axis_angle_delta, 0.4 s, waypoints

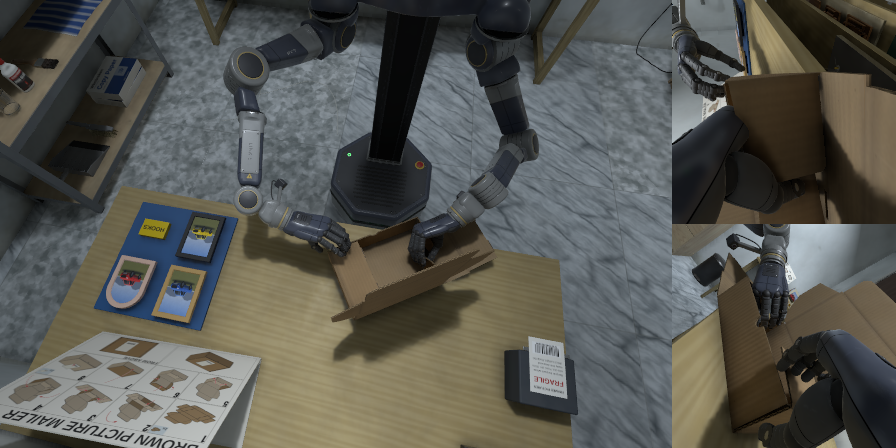R 639 -109 876, 32 49 -81, -16 87 47, 60, tips 15 9 124, 23 82 125, 3 88 124, -12 86 122, -28 89 109. L 616 128 834, 78 0 -62, 0 100 0, 8, tips 17 -28 126, 23 -53 127, 4 -50 124, -12 -45 121, -28 -49 109. Base. Camera 898 -29 1668, -38 -9 -92, -19 98 -2

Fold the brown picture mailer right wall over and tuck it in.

right position: 0.6 0.0 -1.4; rotation: -0.92 -0.30 -0.24 12.4; gripper: 4.3; thumb: 0.0 0.4 0.0; index: -0.2 -0.2 0.1; middle: 0.1 -0.5 0.1; ring: 0.0 -0.6 0.0; little: 0.0 -0.6 0.0
left position: -0.2 -0.5 -0.9; rotation: 0.05 -0.49 -0.87 2.9; gripper: 0.0; thumb: 0.0 -2.5 -0.8; index: -0.2 1.3 -0.5; middle: 0.0 0.0 0.0; ring: 0.0 0.0 0.0; little: -0.1 -0.1 0.0
base: 0.0 0.0 0.0
